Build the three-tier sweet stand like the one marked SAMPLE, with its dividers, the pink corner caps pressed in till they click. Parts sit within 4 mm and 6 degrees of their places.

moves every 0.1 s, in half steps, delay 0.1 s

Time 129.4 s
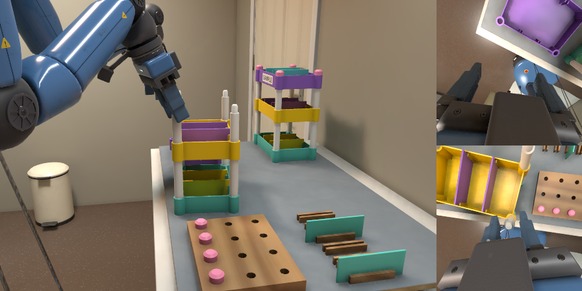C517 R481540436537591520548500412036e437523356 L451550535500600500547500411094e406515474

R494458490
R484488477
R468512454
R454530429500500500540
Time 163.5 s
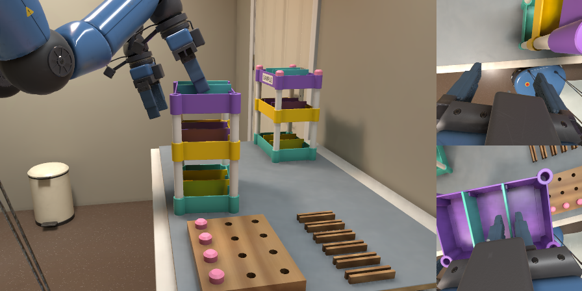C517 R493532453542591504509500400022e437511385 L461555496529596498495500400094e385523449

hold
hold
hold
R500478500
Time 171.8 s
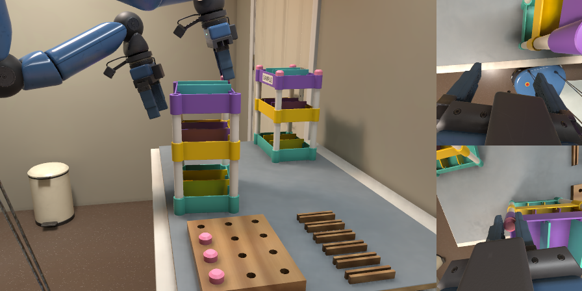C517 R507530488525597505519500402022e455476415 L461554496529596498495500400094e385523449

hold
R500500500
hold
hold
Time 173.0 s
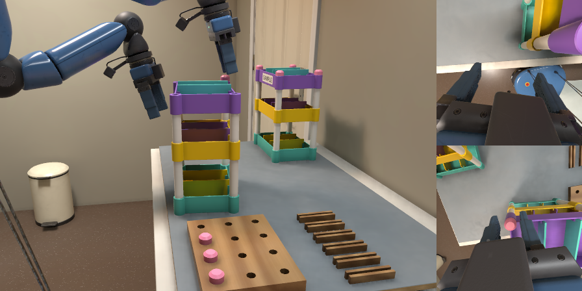C517 R509526488525597505519500402022e456475415 L461555496529596498495500400094e385523449

hold
hold
hold
R500502500
R500508500
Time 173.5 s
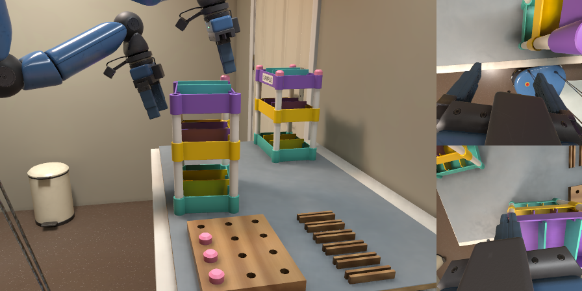C517 R509526488525597505519500402003e456475415 L461555496529596498495500400094e385523449

R500510500
R500512500
R500518500
R502524499
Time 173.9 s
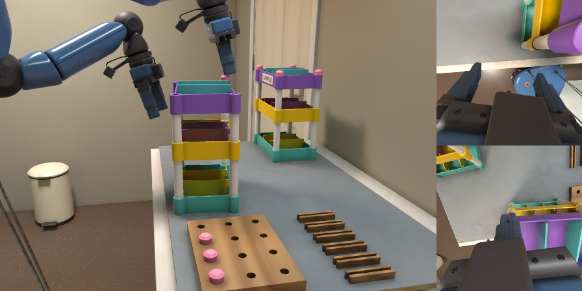C517 R509527488525597505519500402003e456474415 L461554496529596498495500400094e385523449

R502532499
R502542499
R502536499
R500522497
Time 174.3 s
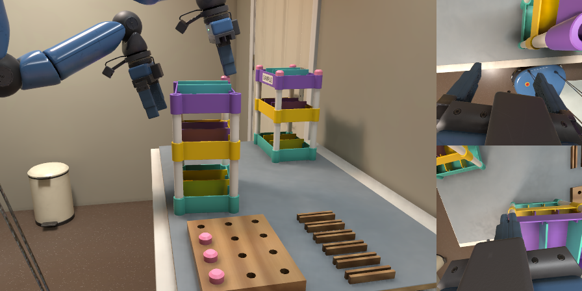C517 R509527488526596506519501402003e456474415 L460554495529596499495500400094e385523449

R500510497
R499502498
R499492498
R499484498
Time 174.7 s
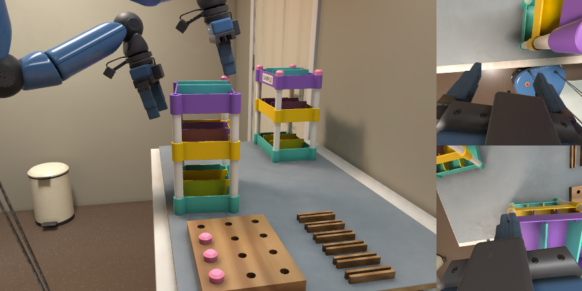C517 R509527488525597505519500402003e456475415 L461555496529596498495500400094e385523449

R498482497
hold
hold
R501500502
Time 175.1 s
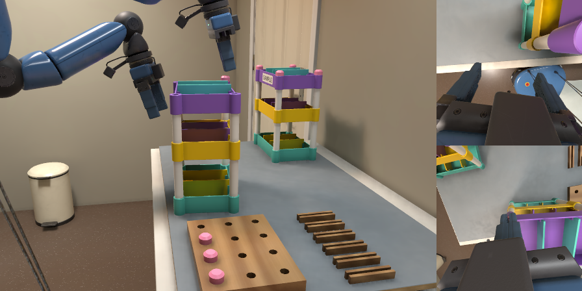C517 R508524488525597505519500402003e456475415 L461554496529596498495500400094e385523449

hold
hold
R507482489
R517468476502500499537
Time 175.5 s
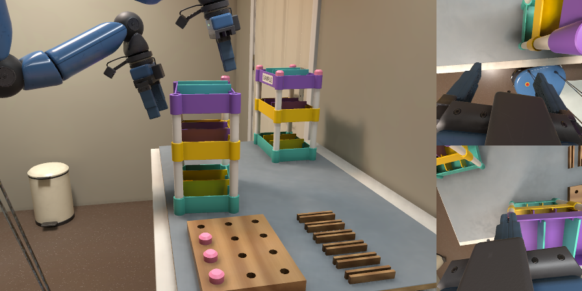C517 R509523487525597505519500402003e456475415 L461555496529596498495500400094e385523449

R537470450500500497500
R553482425
R556492410500500497500
R549502403
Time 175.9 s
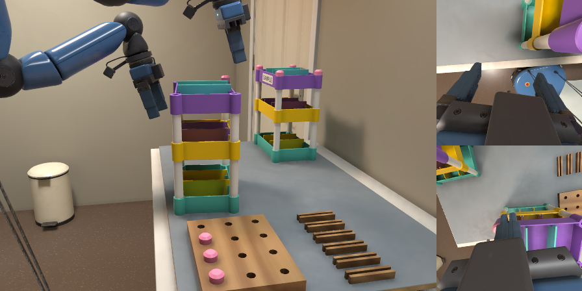C517 R519518473527596506520500402020e460484406 L461555496529596498495500400094e385523449

R539510401500500497500
R529514398501500494500
R515520396
R505526397499500496500
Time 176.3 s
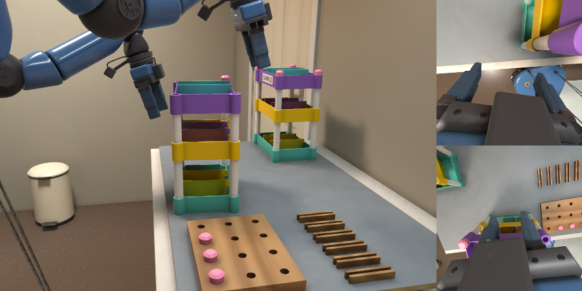C517 R526521453530595506520500402040e460497392 L461555496529596498495500400094e385523449

R495534400499500496500
R486540401501502494500
R474544406501502494500
R466548412499500496500
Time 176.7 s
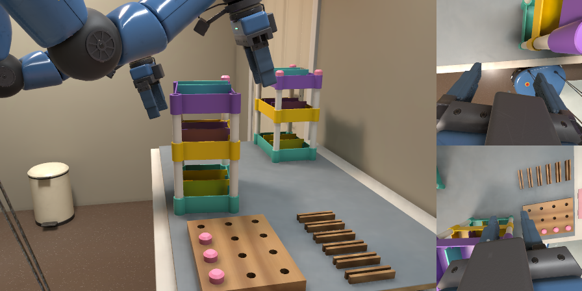C517 R524529431533594507519501402040e451511376 L461555496529596498495500400094e385523449

R460554420499500496500
R453558425499500496500
R450564433501500494500
R447570440
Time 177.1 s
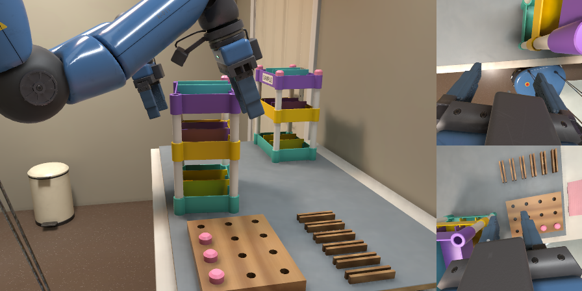C517 R515541413536593507520500402040e436520360 L461554496529596498495500400094e385523449

R448578447500500497500
R451584454500500497500
R456590463502500496500
R459594471502500496500
